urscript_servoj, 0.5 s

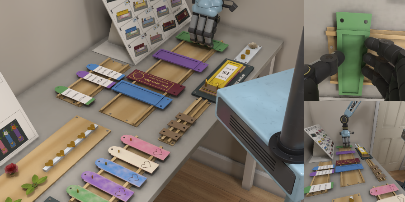R joints 25 48 25 102 -31 38 -105, 726 -74 35, -1 0 -100, -54 84 0, 33, tips 0 -30 176, 30 26 179, 0 26 178, -30 26 178. Torso joints 516. Camera -551 719 853, 73 -33 -60, -41 -91 -1
servoj([0.4364, 0.8397, 0.4419, 1.7770, -0.5476, 0.6576, -1.8246])
rq_move(200)
set_thumb([0.000, -0.030, 0.176])
set_index([0.030, 0.026, 0.179])
set_middle([0.000, 0.026, 0.178])
set_ring([-0.030, 0.026, 0.178])
set_torso([0.516])

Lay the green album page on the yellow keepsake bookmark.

servoj([0.4420, 0.8264, 0.4491, 1.7797, -0.5414, 0.6706, -1.8294])
rq_move(225)
set_thumb([0.000, -0.019, 0.172])
set_index([0.030, 0.020, 0.177])
set_middle([0.000, 0.020, 0.176])
set_ring([-0.030, 0.020, 0.176])
